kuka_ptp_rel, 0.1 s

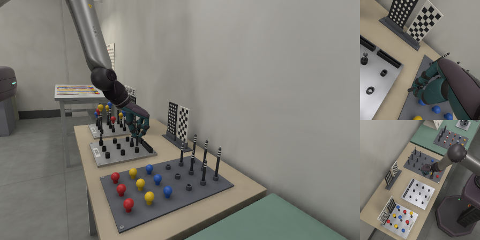R joints -32 53 -21 119 -16 -29 31, 497 108 953, 1 0 -100, 99 17 1, 0, tips 15 37 125, 23 50 126, 6 55 126, -10 40 63, -22 40 57. Torso joints 864. Base. Camera 369 -553 1208, 40 87 -27, 91 -40 8

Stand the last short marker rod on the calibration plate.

PTP_REL {A1 -2.44, A2 0.47, A3 0.17, A4 0.56, A5 0.98, A6 -1.15, A7 -0.53}
GRIP(0.0)
